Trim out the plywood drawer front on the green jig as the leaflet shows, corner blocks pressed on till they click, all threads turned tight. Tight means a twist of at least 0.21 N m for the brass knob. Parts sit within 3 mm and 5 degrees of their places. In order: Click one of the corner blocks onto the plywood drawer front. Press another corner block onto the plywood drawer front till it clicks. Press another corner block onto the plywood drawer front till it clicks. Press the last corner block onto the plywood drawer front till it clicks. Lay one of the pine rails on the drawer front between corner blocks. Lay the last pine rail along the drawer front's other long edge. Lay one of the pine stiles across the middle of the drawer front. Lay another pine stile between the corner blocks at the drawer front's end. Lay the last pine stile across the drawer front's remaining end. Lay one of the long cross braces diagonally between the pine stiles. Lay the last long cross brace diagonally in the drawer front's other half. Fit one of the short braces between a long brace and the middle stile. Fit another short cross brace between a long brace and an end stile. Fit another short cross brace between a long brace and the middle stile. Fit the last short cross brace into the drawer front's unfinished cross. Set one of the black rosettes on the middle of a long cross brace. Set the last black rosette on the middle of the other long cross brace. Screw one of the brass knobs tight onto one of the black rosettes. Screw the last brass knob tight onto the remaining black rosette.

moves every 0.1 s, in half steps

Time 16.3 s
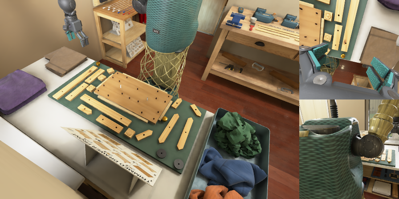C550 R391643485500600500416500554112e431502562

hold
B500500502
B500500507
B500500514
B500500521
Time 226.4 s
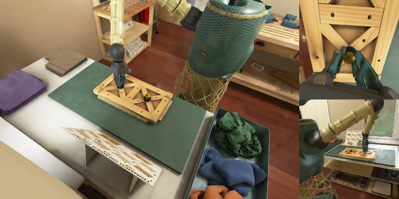C550 R460686441500600499424499435029e465552534

R502504501501608498500e520468465
R502504501503610500500
R502504501504612498500e523462457
R502504501502612497500
R502504501501612498500e529462452
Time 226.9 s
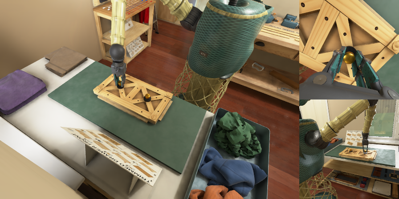C550 R460686441500600499405500532029e472541524

R502504501501610498500
R502504501501610498500
R502504501501612498500e539462437
R502504501501612498500
R502504501501610498500
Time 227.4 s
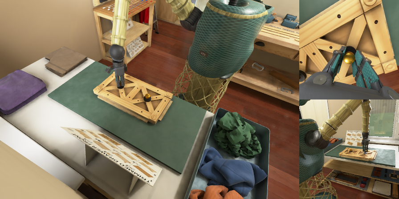C550 R460686441500600499480501598029e482530508

R502504501501610498500e543474435
R502504501503612500500
R500504503503612500500
R502504501503612500500e544484433
R502504501503612500500
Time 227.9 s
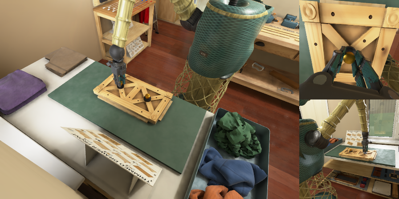C550 R460686441500600499568501574029e494524491

R500504503503602500500
R502504501503564500500
R502504501503522500500
R500504503501504498500
hold
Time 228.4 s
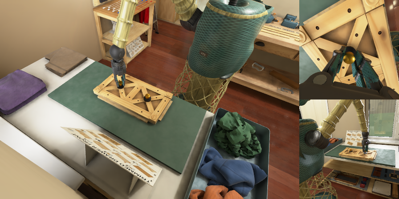C550 R460686441500600499595500533029e500522483

R502504501501500498511
hold
hold
hold
R501500498500492500500
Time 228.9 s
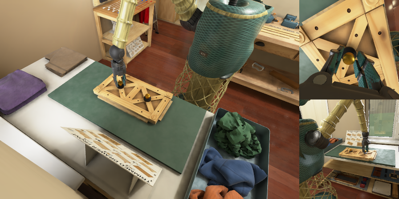C550 R460687441501600499595500533040e500523483

R500500500500454500500
R500500500500412500500e464510548
R502498501500394500500
R502498501500390500500e453516563
R501498498500390500500
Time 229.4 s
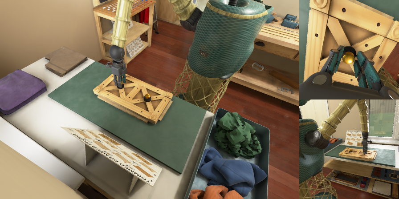C550 R460686441501600500536500593040e491525495

R500500500500390500500e451526566
R500502500499390502500
R500500500499392502500e453534567
R501498498500392500500
R500498500500390500500
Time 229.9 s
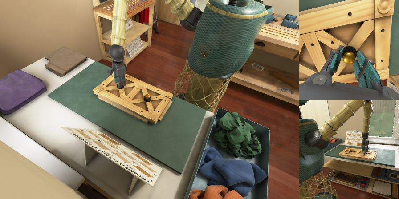C550 R460686441501600500437500578040e478534513

R500500500500390500500e460542560
R503500500500392500500
R502500501500390500500e465544556
R500500500500390500500
R500500500500390500500e473542542
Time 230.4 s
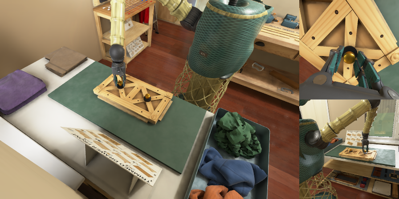C550 R460687441500600501401500485040e469545527

R501500498499390502500
R503500500499394502500e479538537
R501500498500394500500
R500500500500394500500
R500500500500396500500e485532528
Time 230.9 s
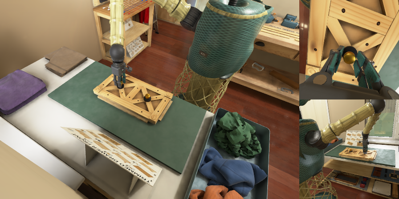C550 R460687441500600500460500408040e464555536

R503498500500396500500
R500498500500394500500e487530522
R501500498500396500500
R501500498500398500500e485540528
R501500498500400500500
